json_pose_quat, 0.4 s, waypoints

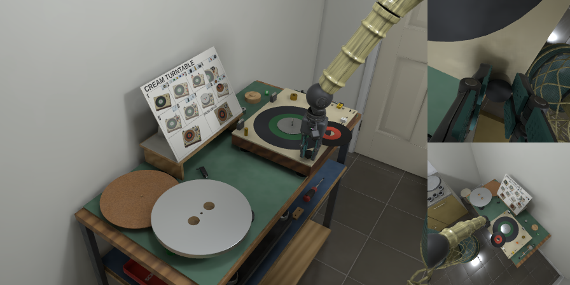R 631 -20 135, 1 1 -100, -93 -37 -1, 27. Base. Camera -3 988 1042, 60 -52 -60, -66 -75 -1
{"arm": {"position": [0.631, -0.020, 0.135], "rotation": [0.008, -0.828, 0.561, 0.001], "gripper": 0.027}, "base": [0.000, 0.000, 0.000]}

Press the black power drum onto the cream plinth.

{"arm": {"position": [0.632, -0.020, 0.125], "gripper": 0.000}}
